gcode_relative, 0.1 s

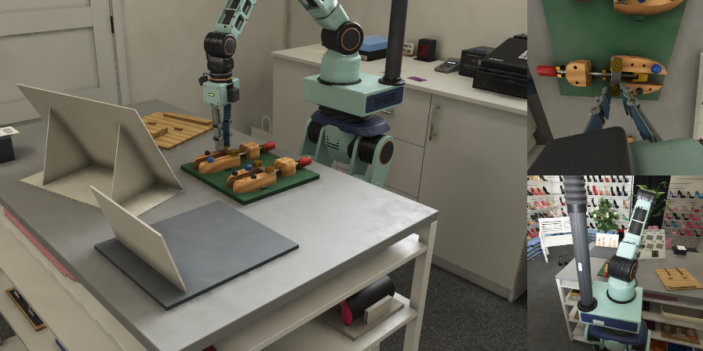R 526 -6 72, -1 0 -100, 96 29 -1, 22. Base. Camera 1462 1218 638, -61 -68 -40, -75 66 1

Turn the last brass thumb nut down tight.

G91 G1 X0.0 Y0.0 Z0.0 A-0.5 B0.1 C-11.4 S12.6
